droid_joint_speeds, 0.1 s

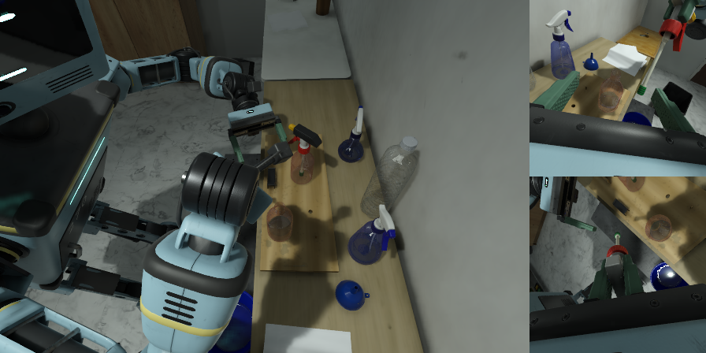R joints 111 24 -45 98 -83 99 24, 501 -46 293, -3 56 -83, 76 -53 -38, 16. L joints 85 56 -51 117 -74 34 -31, 530 107 212, 34 -91 -26, -94 -35 0, 104. Torso joints 324. Base. Camera 572 -330 720, -6 58 -81, 100 3 -5

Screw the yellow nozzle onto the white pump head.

[0.46, -0.03, -0.46, -0.31, 0.15, -0.02, -1.59, 1.00, 0.03, 0.00, 0.00, 0.01, -0.02, 0.01, 0.04, 0.05, -0.010, 0.000, 0.000, 0.00]
